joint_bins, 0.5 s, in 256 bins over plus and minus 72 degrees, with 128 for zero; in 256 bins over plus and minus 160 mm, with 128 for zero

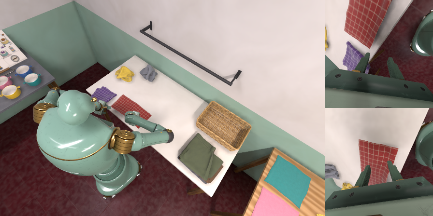R joints 50 44 -84 132 59 -109 30, 361 -152 96, 41 0 -91, -91 0 -41, 48. L joints 56 41 -90 131 62 -110 36, 356 136 96, 40 0 -92, -92 0 -40, 51. Torso joints 368. Base. Camera -156 -475 1288, 50 12 -86, 32 -94 6

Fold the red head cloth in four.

128 128 128 128 128 128 128 112 128 128 128 128 128 128 128 118 128 130 37 158
